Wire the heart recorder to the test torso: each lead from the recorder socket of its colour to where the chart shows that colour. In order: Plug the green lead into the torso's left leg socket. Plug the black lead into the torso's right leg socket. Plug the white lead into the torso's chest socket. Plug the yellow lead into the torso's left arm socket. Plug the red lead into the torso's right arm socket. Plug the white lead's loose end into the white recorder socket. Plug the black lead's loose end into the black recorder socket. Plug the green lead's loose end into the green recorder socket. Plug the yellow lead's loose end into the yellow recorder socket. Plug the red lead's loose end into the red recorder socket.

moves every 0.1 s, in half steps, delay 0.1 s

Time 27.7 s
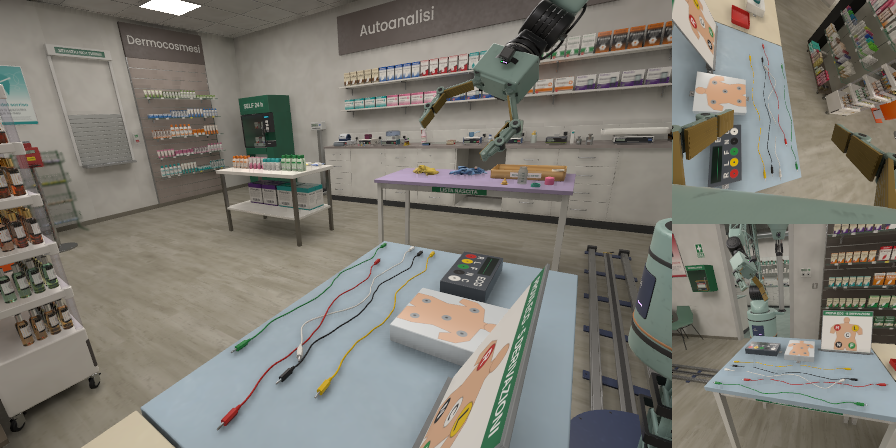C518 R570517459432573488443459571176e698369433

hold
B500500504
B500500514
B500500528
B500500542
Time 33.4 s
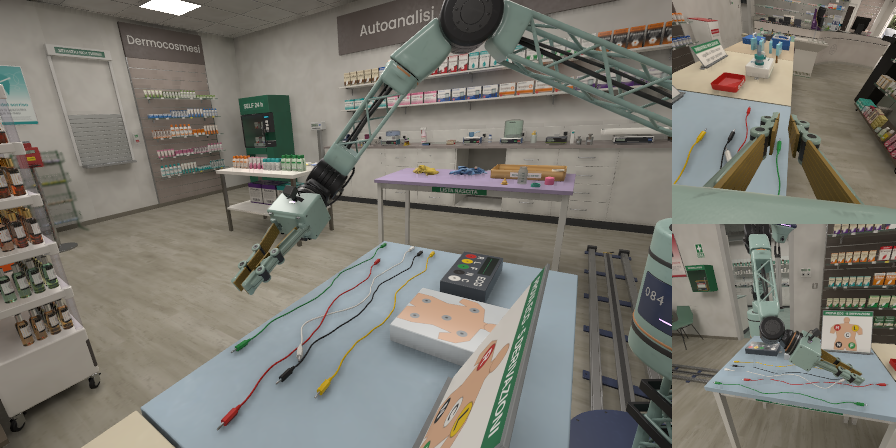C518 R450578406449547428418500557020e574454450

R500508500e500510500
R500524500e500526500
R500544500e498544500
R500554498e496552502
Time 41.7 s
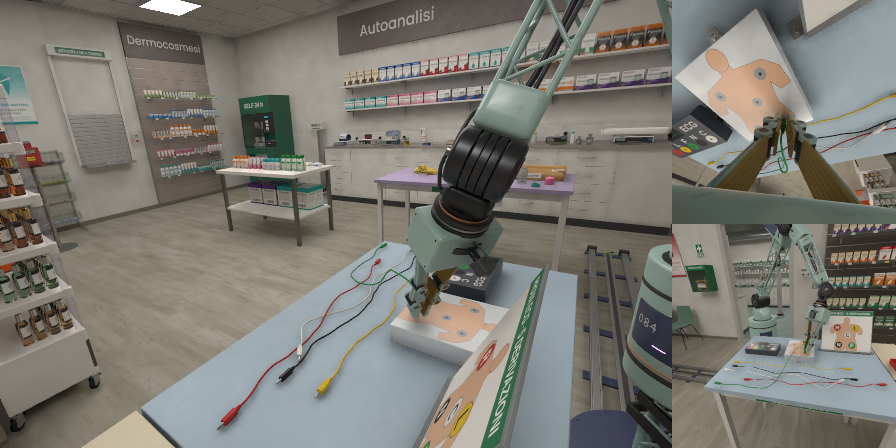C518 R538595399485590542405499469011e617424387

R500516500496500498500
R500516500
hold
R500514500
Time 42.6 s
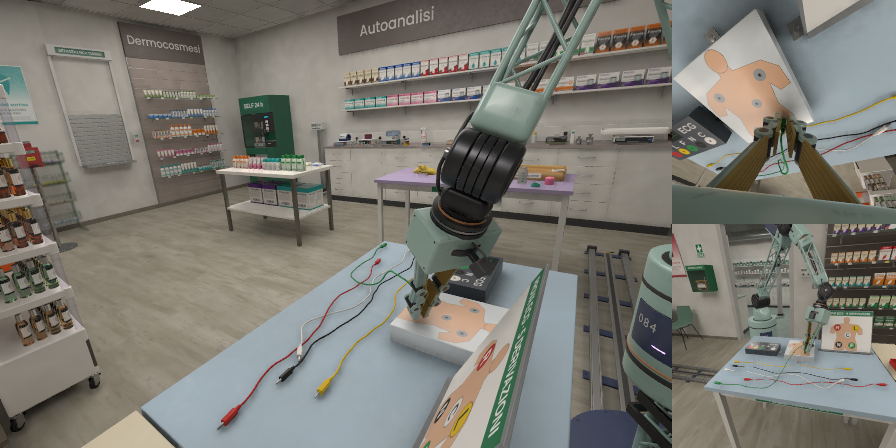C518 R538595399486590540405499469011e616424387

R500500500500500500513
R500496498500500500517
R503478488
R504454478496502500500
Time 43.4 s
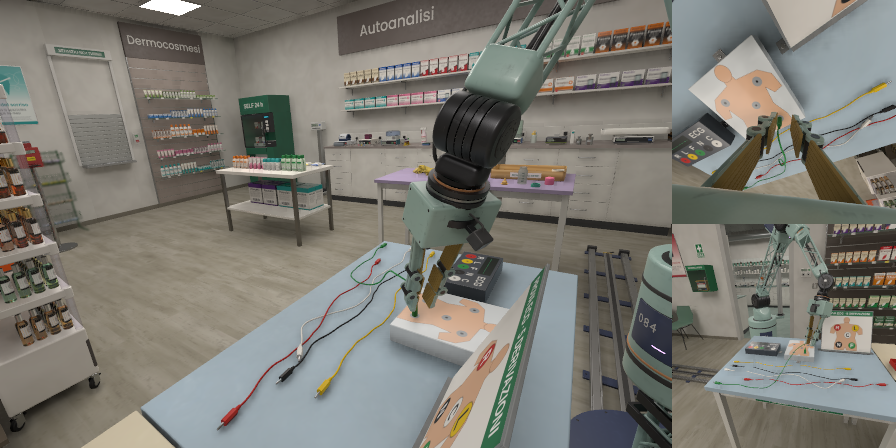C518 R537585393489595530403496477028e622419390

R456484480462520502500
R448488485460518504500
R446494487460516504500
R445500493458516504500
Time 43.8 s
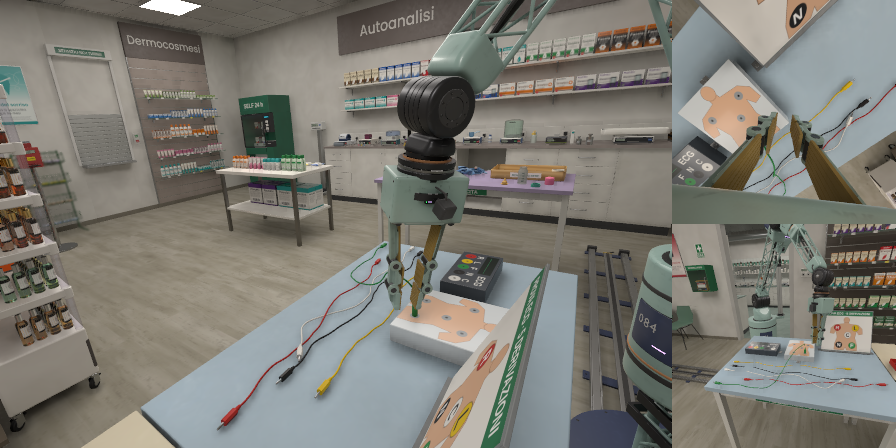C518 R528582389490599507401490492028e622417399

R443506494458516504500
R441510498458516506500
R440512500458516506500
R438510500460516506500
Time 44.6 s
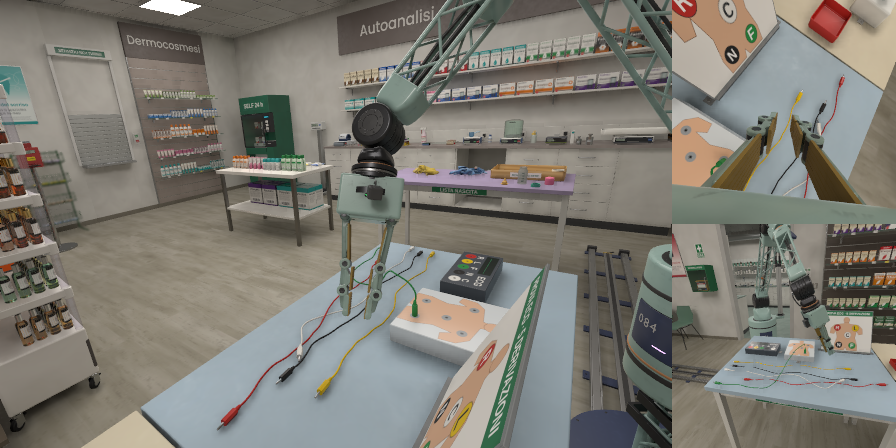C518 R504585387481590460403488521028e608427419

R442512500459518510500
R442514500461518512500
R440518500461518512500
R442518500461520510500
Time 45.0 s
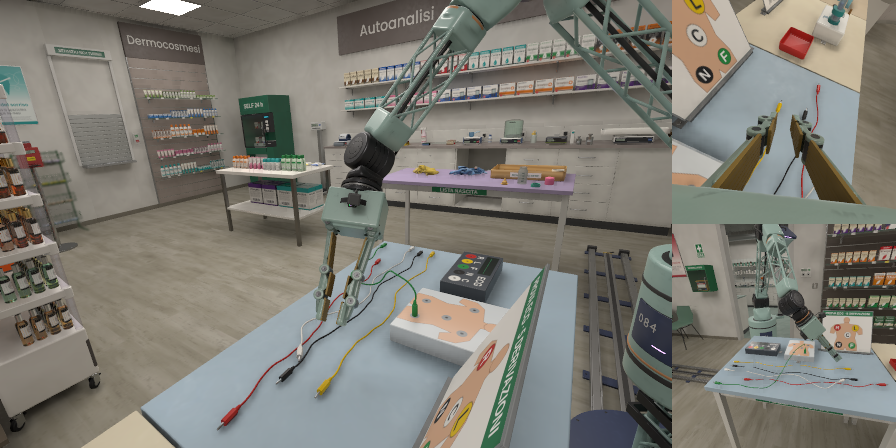C518 R493587387470575441407491535028e599436429

R445518497461520510500
R449520495461520510500
R453522495467518509500
R459524494473514509500
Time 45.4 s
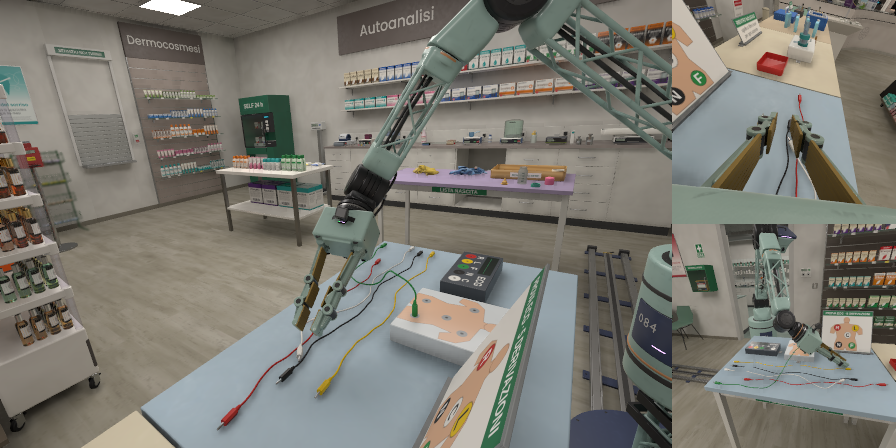C518 R482591386459557429413497548028e589447436

R471522491480510506500
R479522492488508503500
R489516493
R495510494
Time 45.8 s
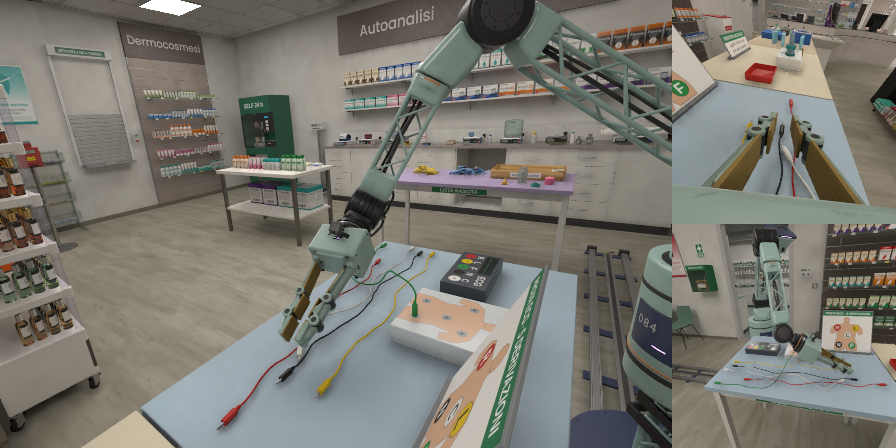C518 R476595384453548426416500554028e582457438

hold
hold
R500502500
hold
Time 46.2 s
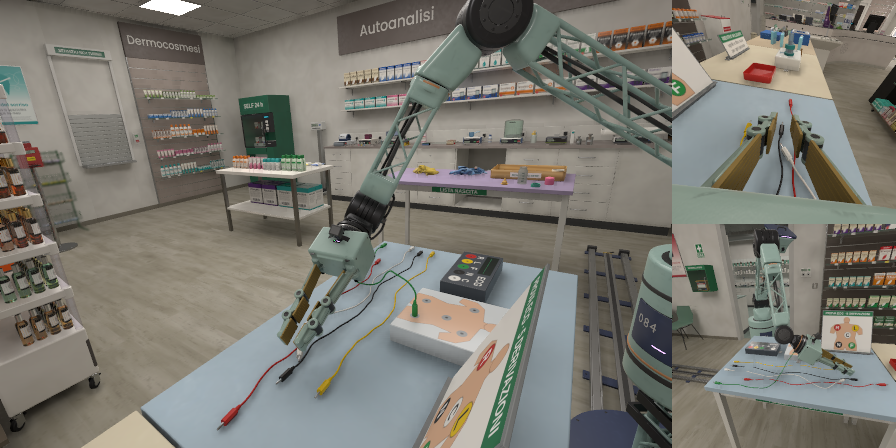C518 R476596384452547426416500554028e581458438

hold
hold
R493510487
R485520475500502500500
R485532473
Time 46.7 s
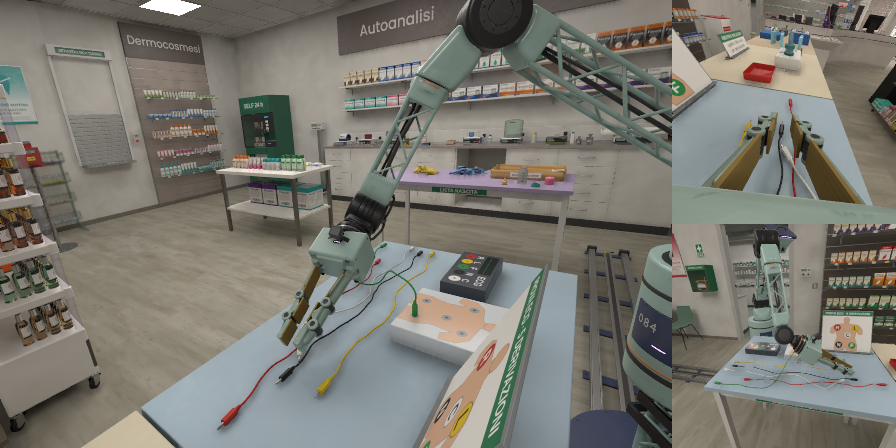C518 R476597383452547426416500554028e581459437

R492536485500504502500
R495536494
R498532498
R500522500
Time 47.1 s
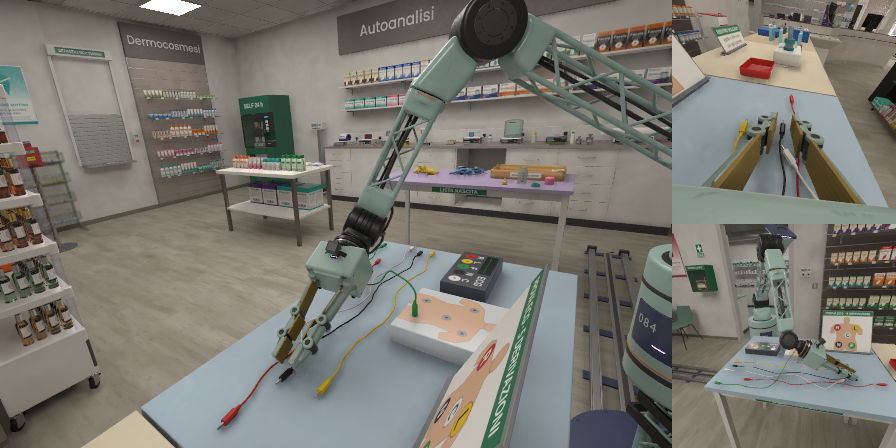C518 R473604379451547427417500555028e577464435

R500516500
hold
hold
R500500500500500500472
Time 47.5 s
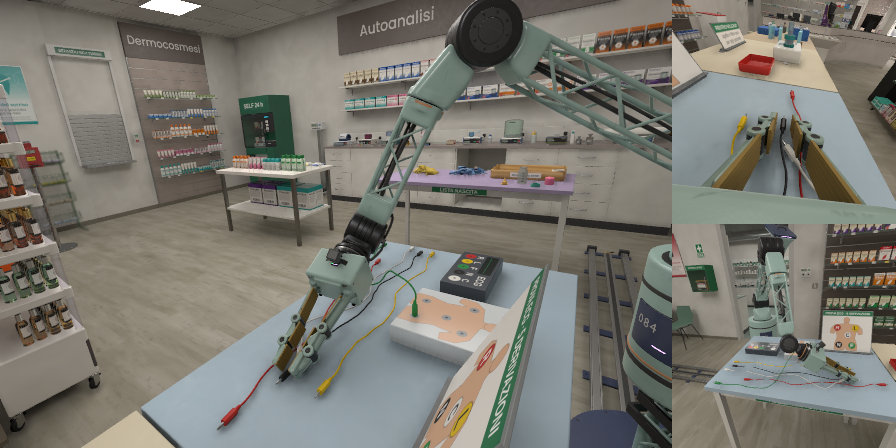C518 R473607379451547427417500556028e575466435

hold
hold
hold
hold
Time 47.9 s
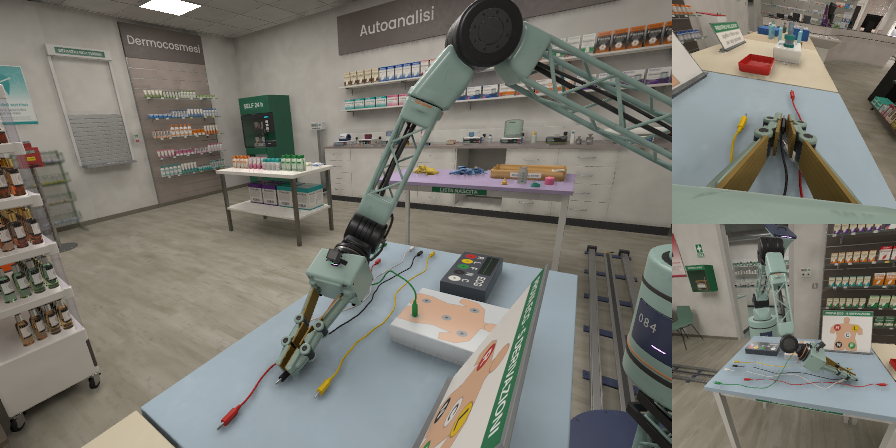C518 R473607379451547427417500556011e575466435

hold
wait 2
R502478498
R507458491504498498500
R523440472516490494500
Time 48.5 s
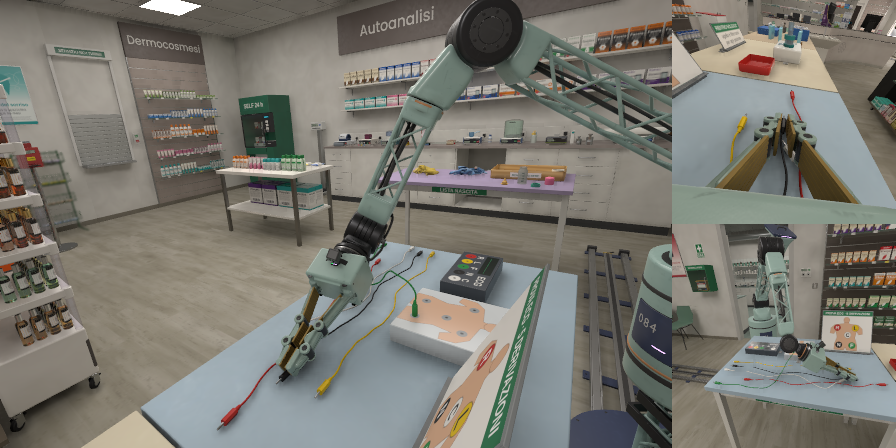C518 R473606379450546427417500556010e576466434

R535438452527484491500
R545440445535480492500
R548446455540482494500
R547452467540482496500
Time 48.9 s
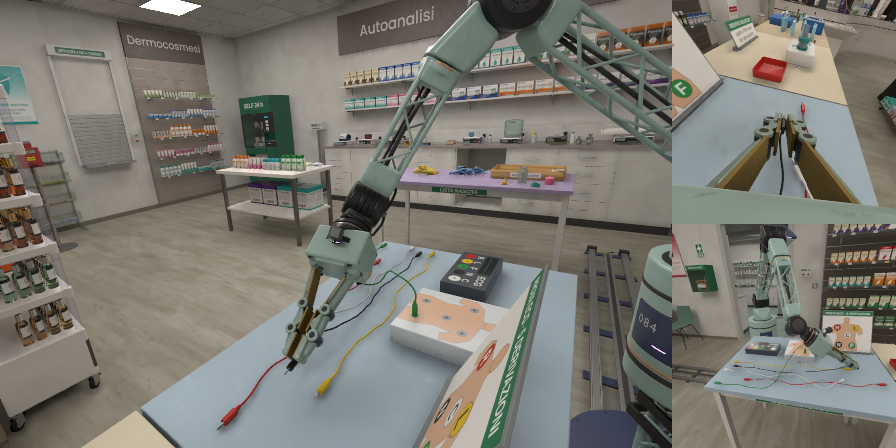C518 R479594371459559430412495548010e586450426

R550456479540484498500
R556462496540484498500
R567468507538482498500
R576474521538482496500
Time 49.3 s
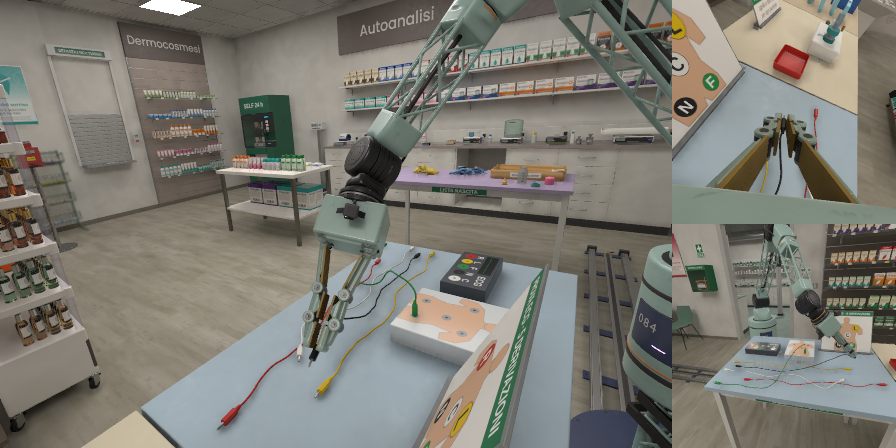C518 R490585366466576445408484535010e599434416

R581482528540482494500
R586484536539480492500
R584484538539480492500
R582484540540480494500
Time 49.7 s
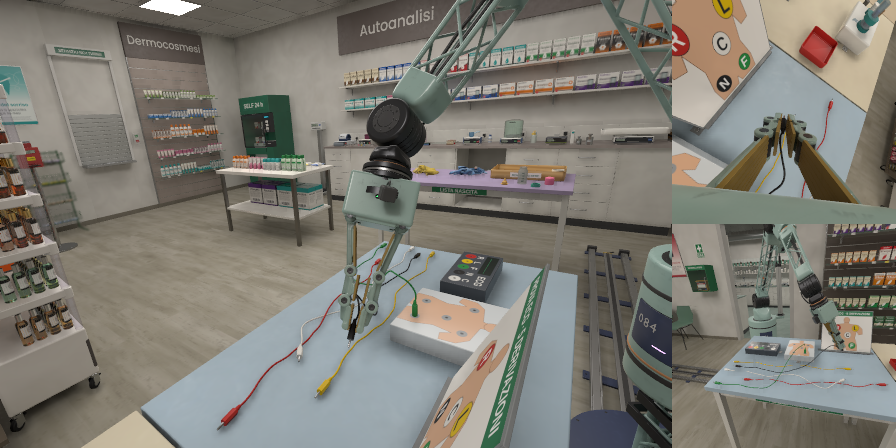C518 R506580371473588461404478519010e613423411

R580484540540480494500
R579488542542480494500
R577488547542480494500
R573492549542480496500
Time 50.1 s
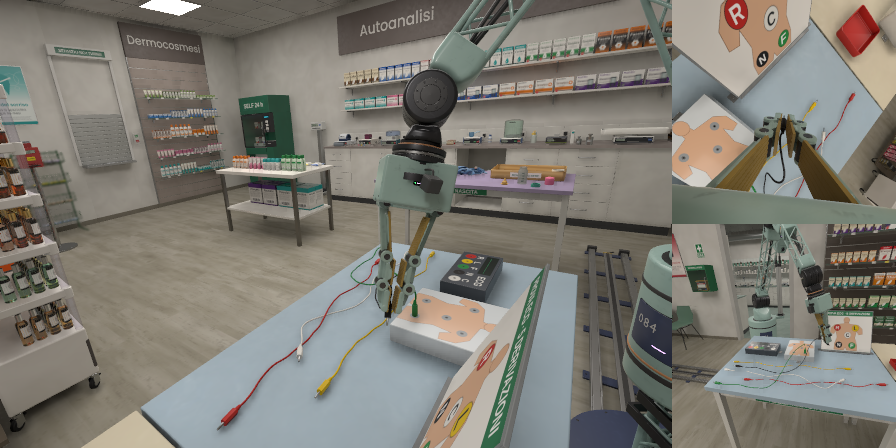C518 R523577380478596482402478500010e625414407

R571496551540482496500
R568500554540482494500
R562502556542482496500
R556506559542482496500
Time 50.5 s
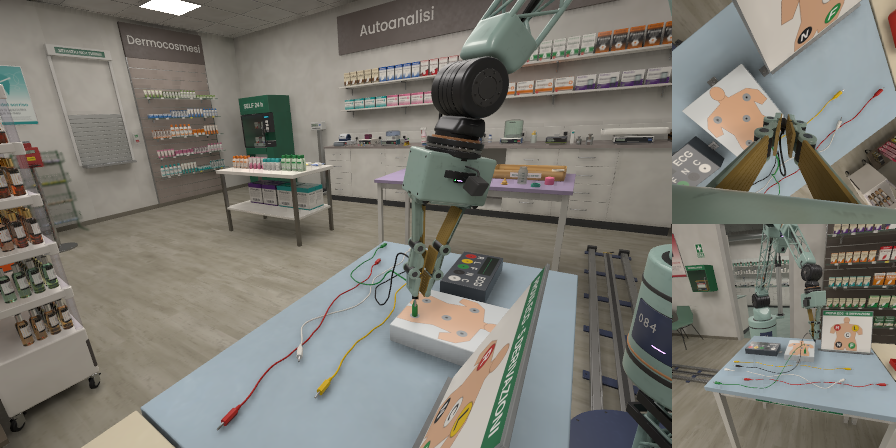C518 R537575390480598504404481481010e635408403

R550512559540482496500
R540518562540480496500
R530526563538480496500
R516532559532482497500
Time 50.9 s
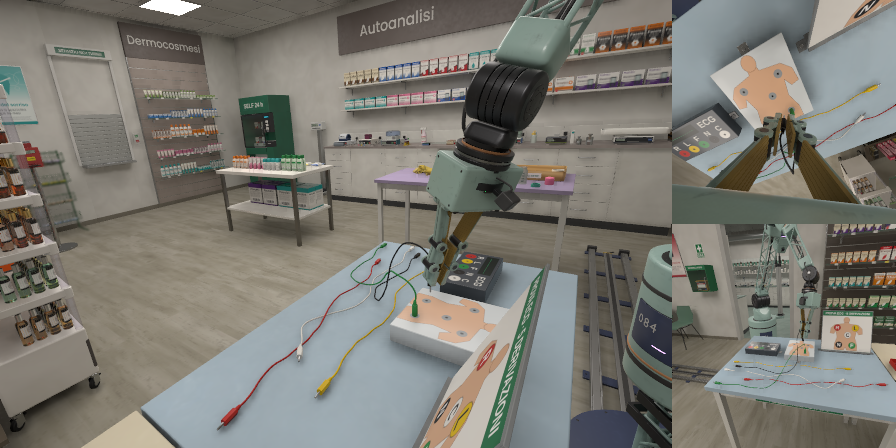C518 R548577402480594526407490464010e638407400

R505536552524486496500
R498534536514492497500
R496526522508496499500
R497514512
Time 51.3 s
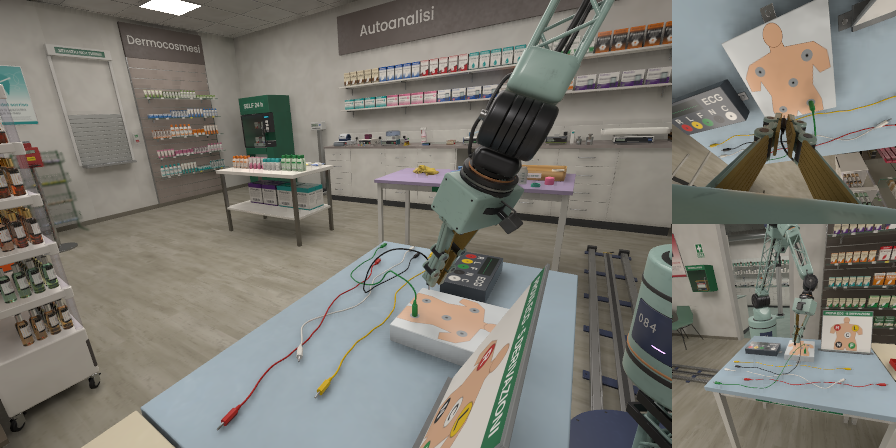C518 R549584412478590538411499453010e632411397

R499508506
hold
hold
hold
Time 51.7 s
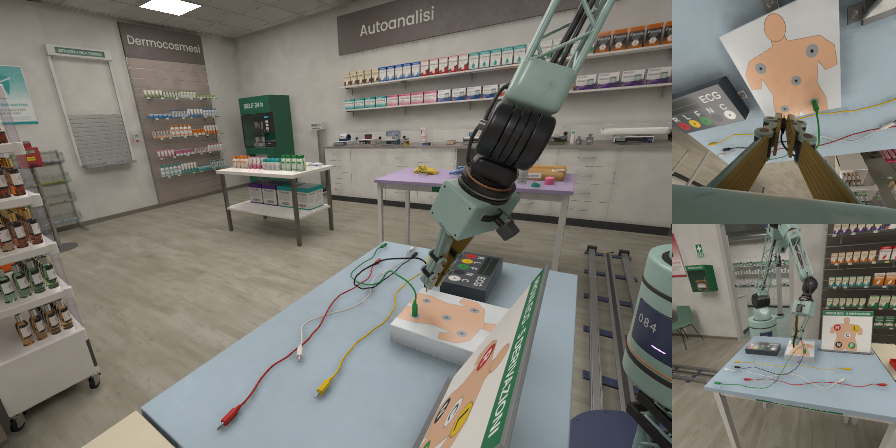C518 R549586413478589540412499453010e630412397

hold
hold
hold
hold
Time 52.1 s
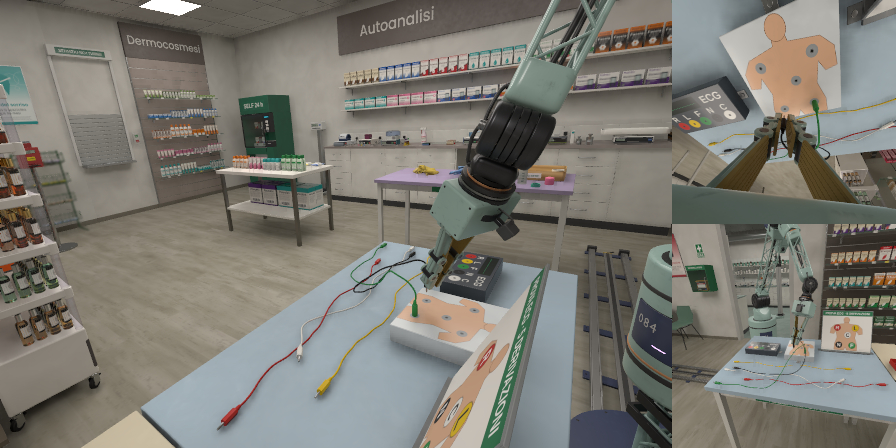C518 R549586413478589540412499453010e630412397

hold
hold
R498512500500500498500
R498522500498500498500
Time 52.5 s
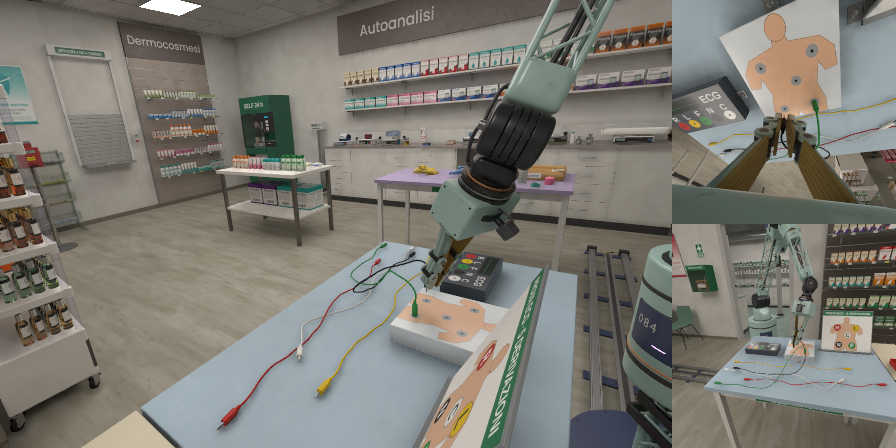C518 R549586413478589540412499453010e630412397

R498526498498500498500
R502520500
R502518500
R500518500
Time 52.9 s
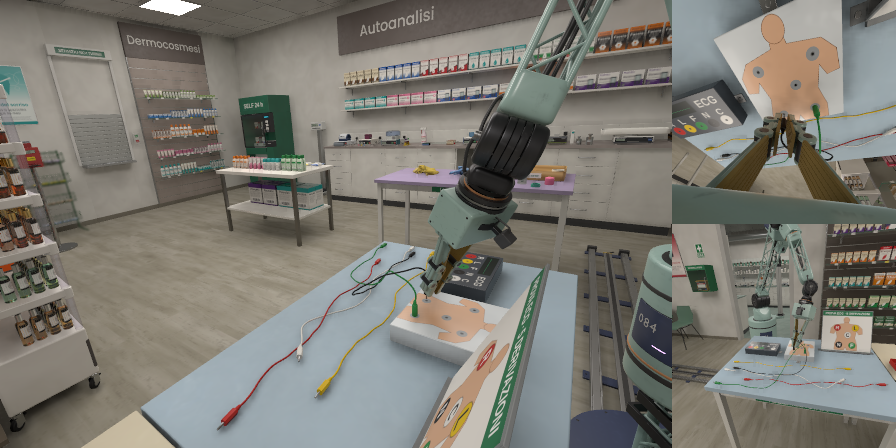C518 R549591413479590539412500453010e627414397

R500510500
R500504500
hold
hold
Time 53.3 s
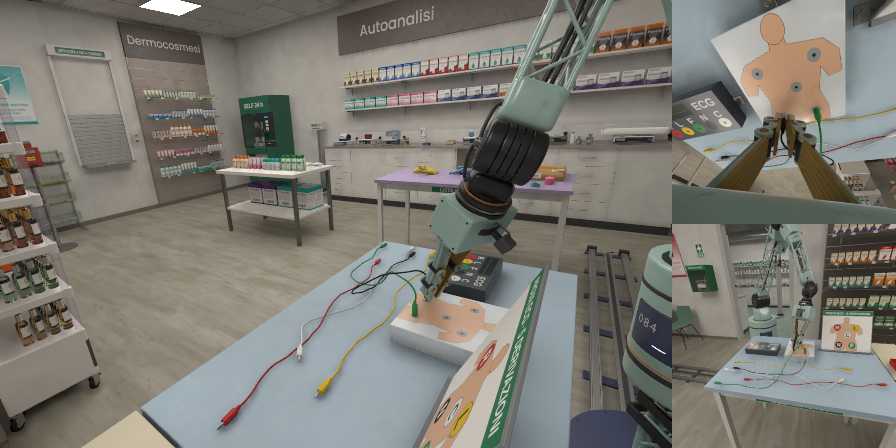C518 R549593413479590539412499453010e625415396

R500510500
R500520500
R500526500
R500526500
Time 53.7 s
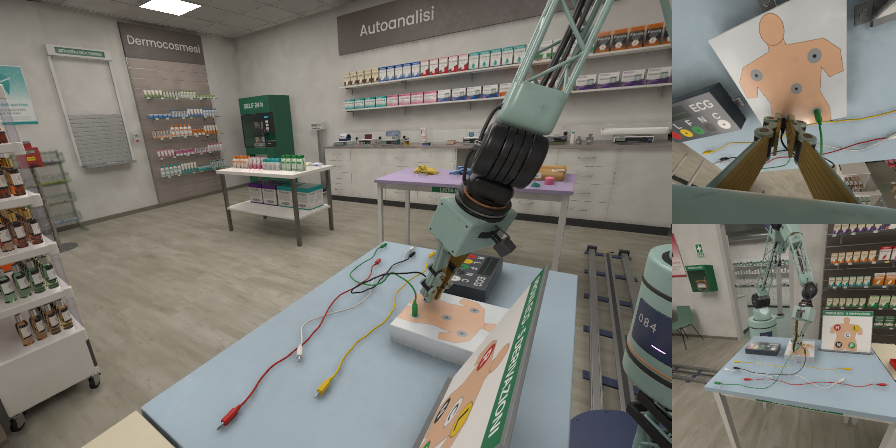C518 R549594413479590539412500453010e624416396

hold
R500518500
hold
hold
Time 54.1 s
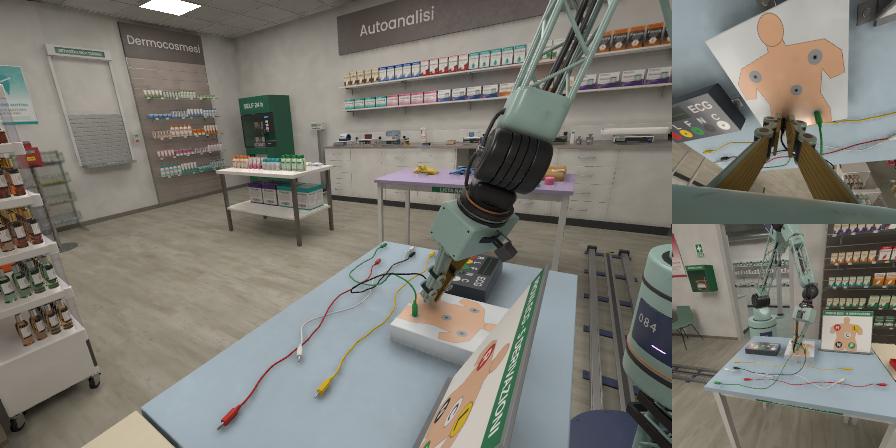C518 R549595413478589541412500453010e623417394

R498508502
R498500502
R500498502
R500498500
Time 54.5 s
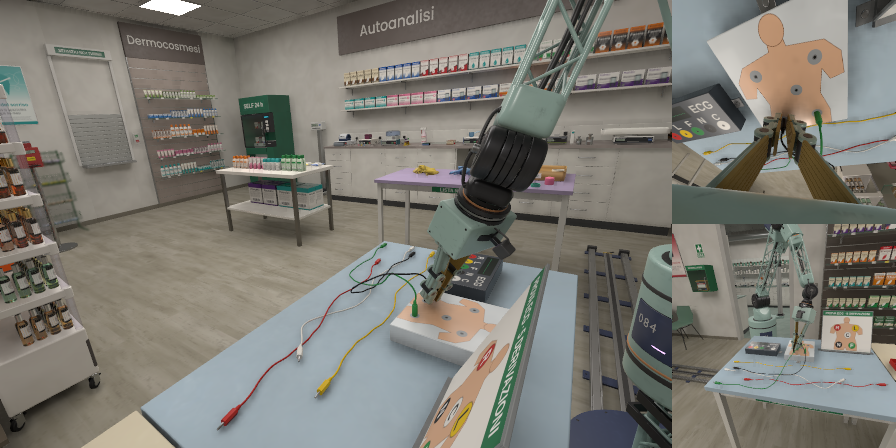C518 R549595413480590539412500453010e623417395

hold
hold
R498500500500500500514
R500498498500500502510
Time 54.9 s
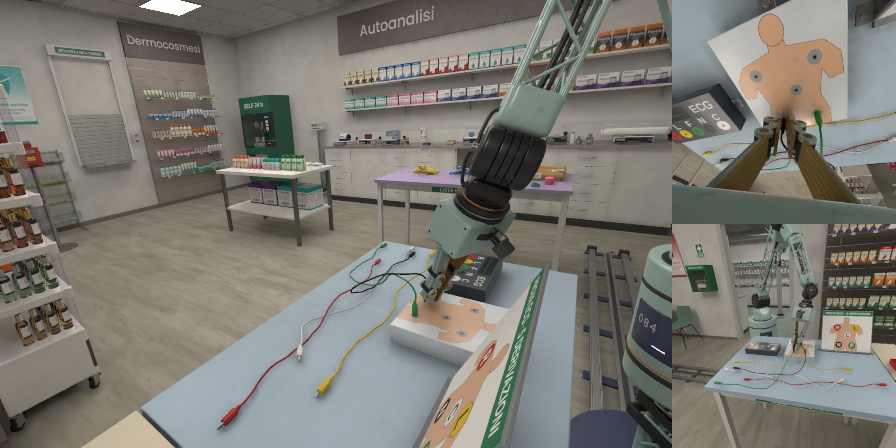C518 R549595413480590539412500453010e623417396

R505480489
R510458477498500500500
R512450457488506497500
R506458439475512492500
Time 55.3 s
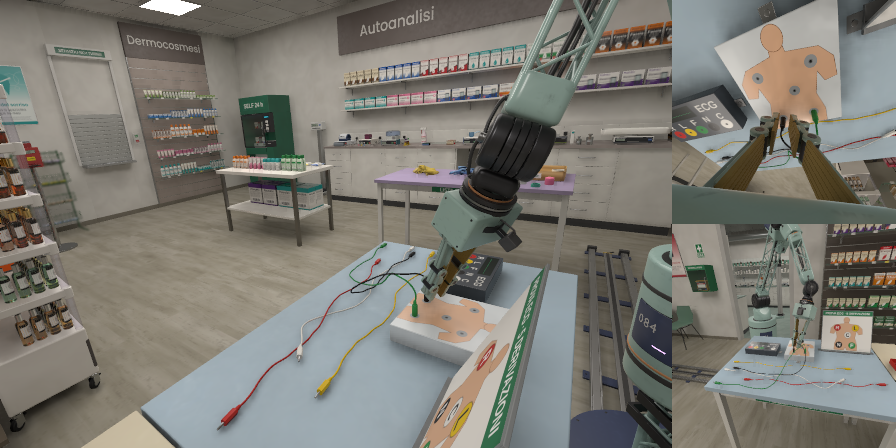C518 R550590410479590538412499453020e627414395

R489474433467514489500
R474482436465514489500
R451492449463516490500
R438494460463516488500
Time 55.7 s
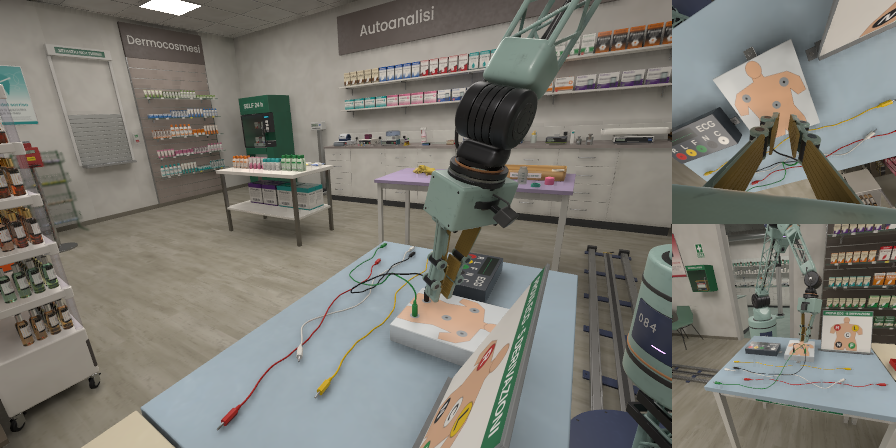C518 R547584397488597520407496463020e632411398

R425496475462514486500
R420498484462512486500
R417502492461512488500
R416504500461510490500
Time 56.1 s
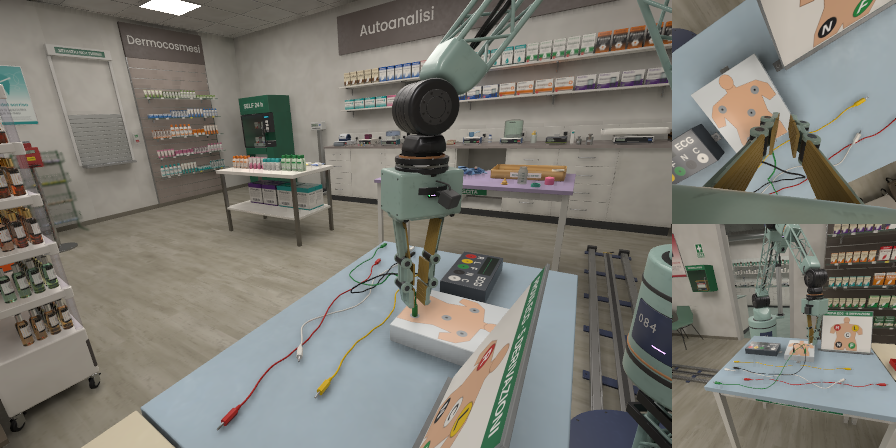C518 R532583392499600497404498474020e621417405

R414506507459510492500
R415508511459510494500
R415508514459510494500
R417510516459510496500
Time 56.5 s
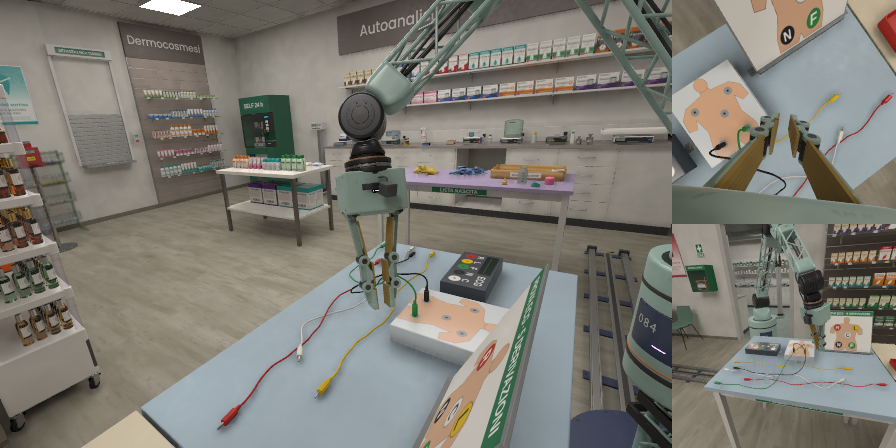C518 R515584394505596472402499481020e606428417

R419512518457510496500
R422514520457510496500
R424516522458510498500
R426516519458510498500
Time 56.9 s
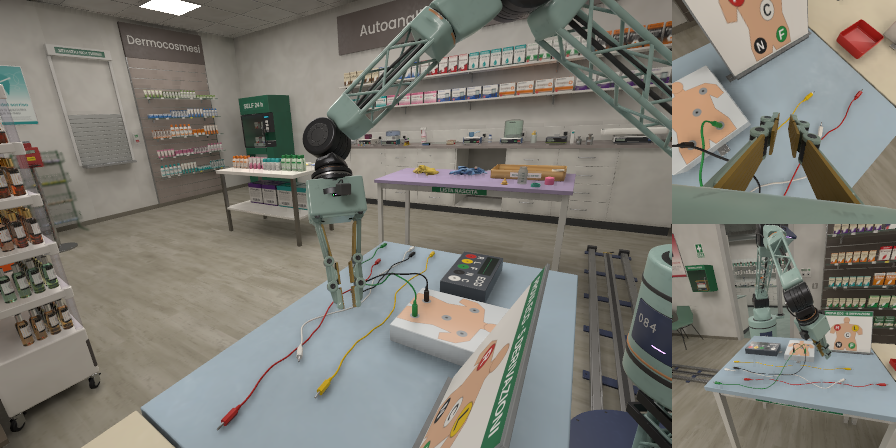C518 R499586397507585448401500487020e591444431

R428516519458510498500
R431520515458510498500
R437522512458512500500
R445522510460512500500
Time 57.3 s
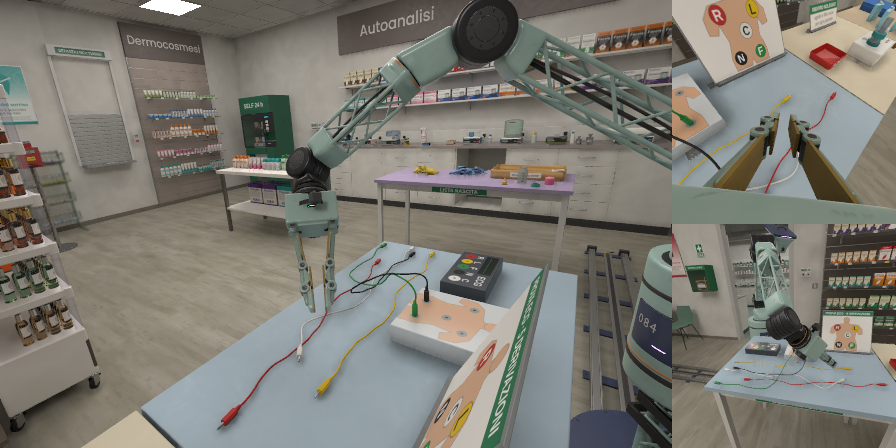C518 R485589401506568427400500492020e578463444

R454522507464512500500
R464522502470510499500
R475522494478508500500
R485522491486506501500
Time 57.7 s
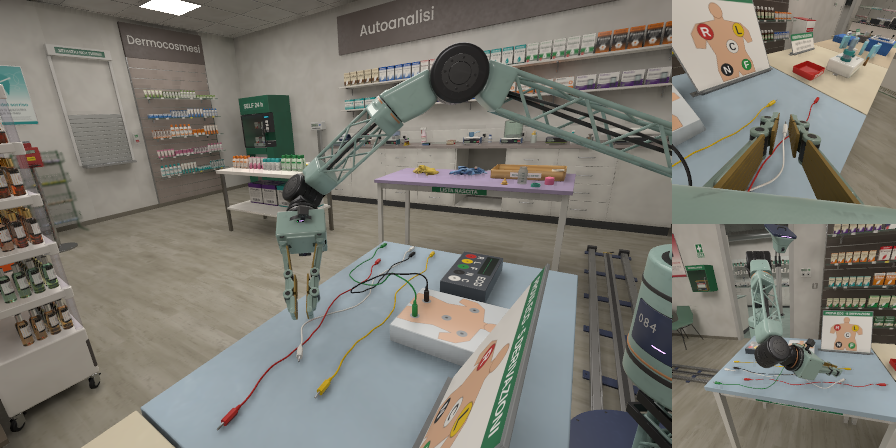C518 R476593402502551414400501498020e570482452

R495516490
R497510494
hold
R500502498500502500500
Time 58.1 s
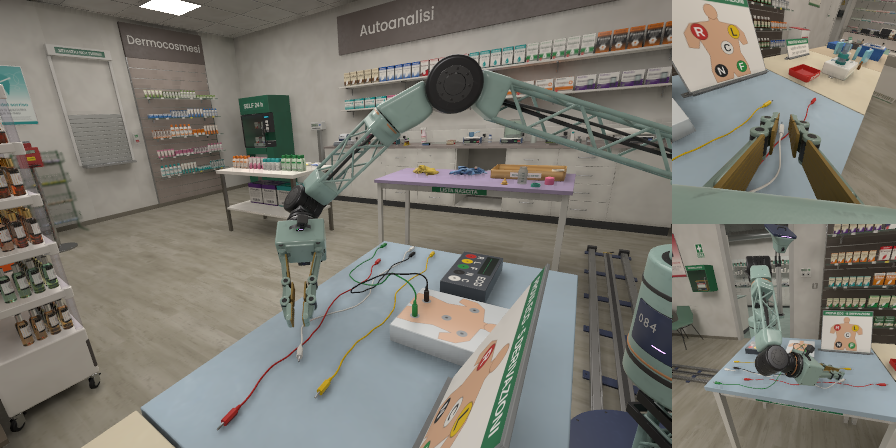C518 R475596400500547412400500500020e568487453

hold
hold
R501510486500496500500
R501520470500492500500
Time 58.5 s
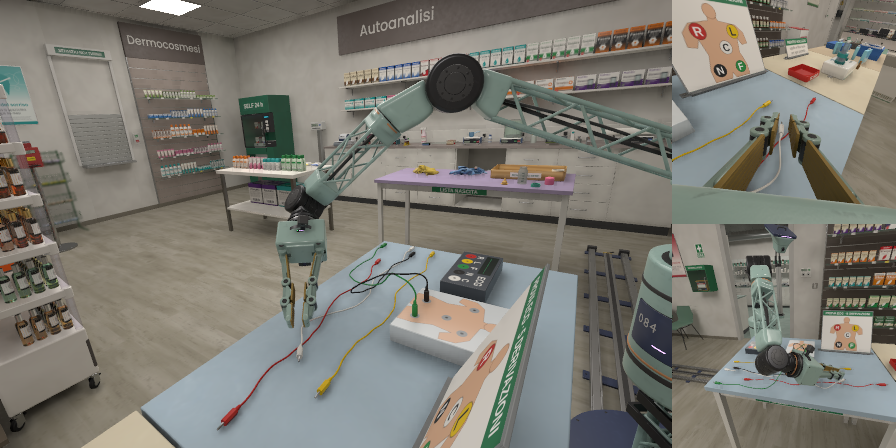C518 R475596400500547412400500501020e568486453

R501532468500492500500
R500534480500494500500
R499532492500496500500
R500530496
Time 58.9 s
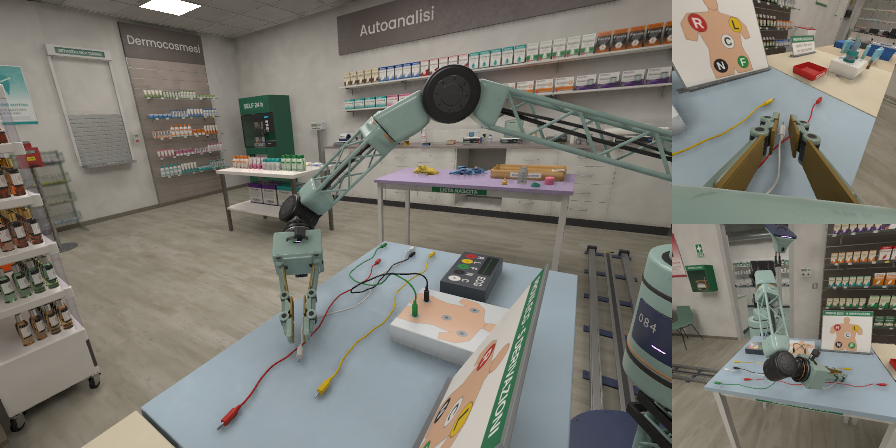C518 R475602394504547412400500495020e565492450

R500522498
R500512500
R500504500
hold
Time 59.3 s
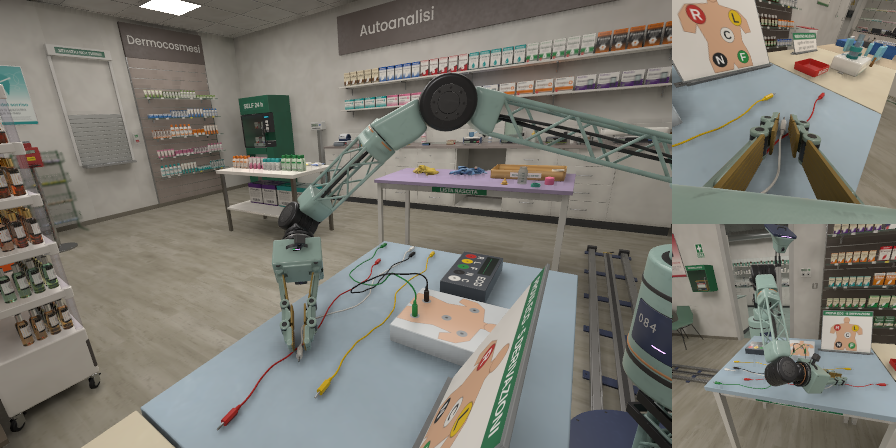C518 R475606394505547412400500495020e564496450

hold
R500500500500500500480
hold
hold
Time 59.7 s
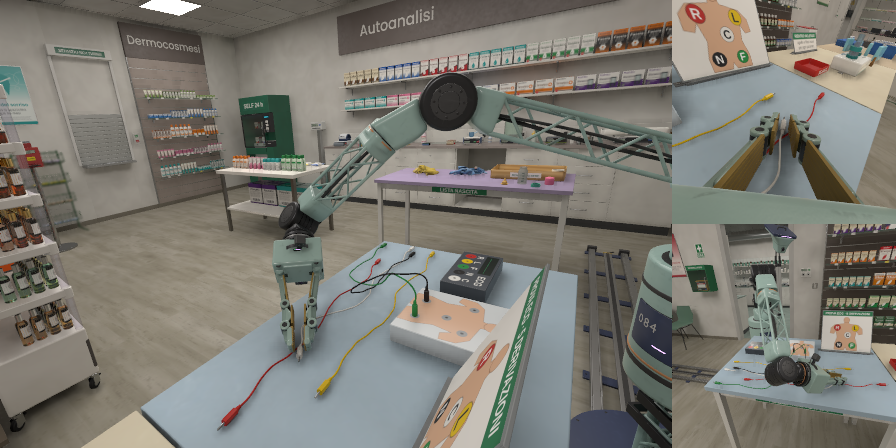C518 R475606394505547412400500495020e564496450

hold
hold
hold
hold
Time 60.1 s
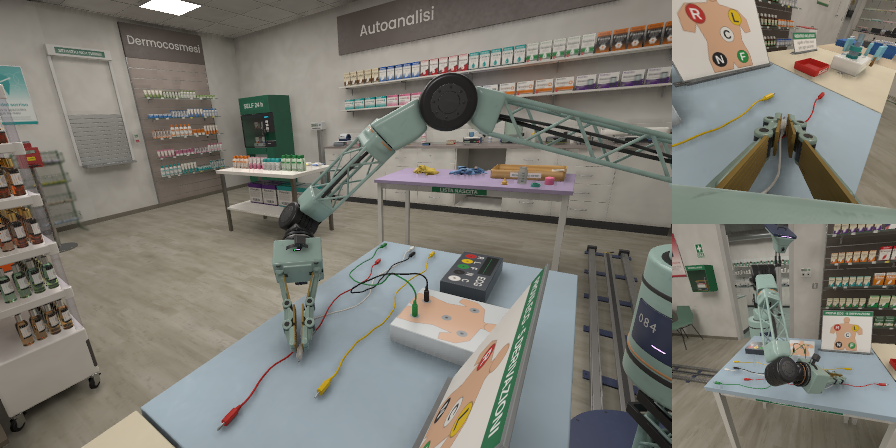C518 R475606394505547412400500495011e564496450

hold
R502480500
R506460499504498502500
R520448496516494502500
R535452490530490503500
R545462487539488504500
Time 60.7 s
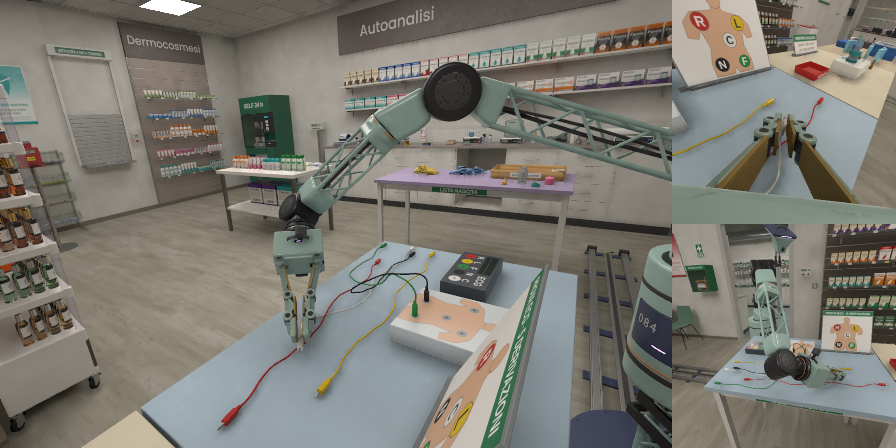C518 R477600394505550414400499494011e567488449

R547470491541486504500
R548476495541486504500
R550478497539486504500
R554476497541486506500
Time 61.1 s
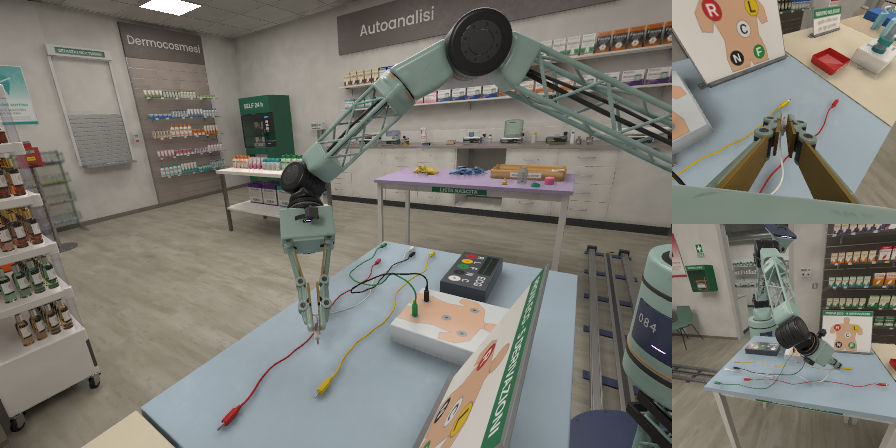C518 R486593392509570429401498486011e575467439

R558476496541486506500
R564476494541488506500
R566476495541488506500
R570476495541488508500
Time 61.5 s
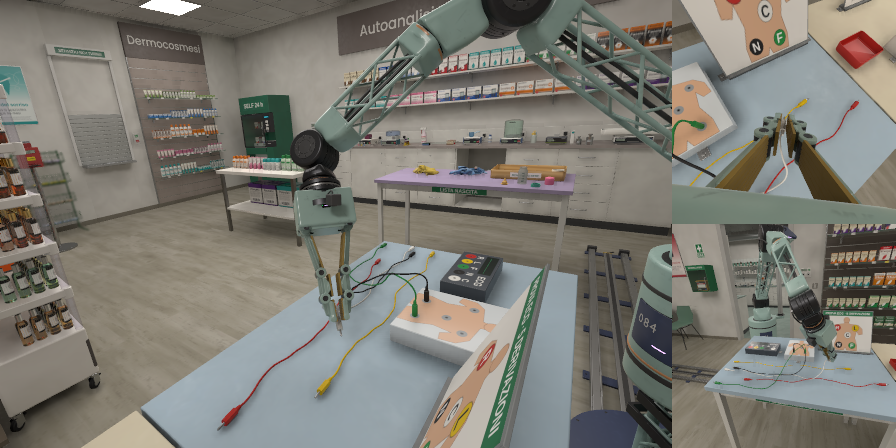C518 R498589391509586449402497478011e587449428

R570476497541488508500
R574478499539488510500
R574478501539488510500
R577478502537488512500
